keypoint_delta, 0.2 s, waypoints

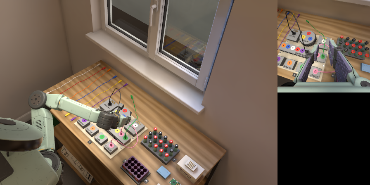R -27 1129 905, 34 70 63, 88 1 -48, 28. Base. Camera 2170, 3 71 70, 100 -4 0

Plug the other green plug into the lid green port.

R490459545534512474520512455 B500500500
